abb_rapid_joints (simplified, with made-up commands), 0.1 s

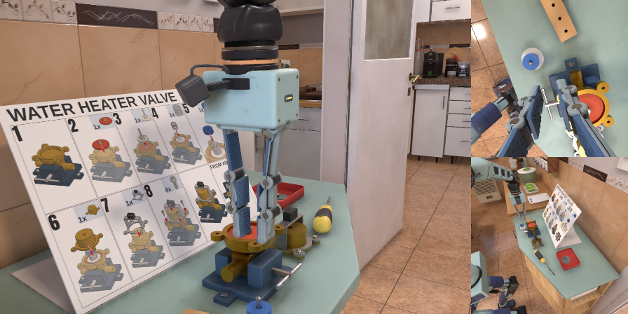R joints -3 30 45 94 -23 66 -28, 432 292 965, 0 -1 -100, 99 -13 0, 22. Torso joints 285. Base. Camera 240 718 1157, 44 -87 -23, -90 -44 -3
MoveAbsJ [-3.1,29.5,45.1,94.5,-23.1,66.0,-28.3], v10, fine, tool0;
g_MoveTo 21.6;
Set_torso [284.5];
Set_base [0.0,0.0,0.0];

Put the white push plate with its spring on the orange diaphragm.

MoveAbsJ [-6.9,30.9,44.7,94.2,-23.9,65.2,-24.6], v300, fine, tool0;
Set_base [-0.1,0.0,0.0];
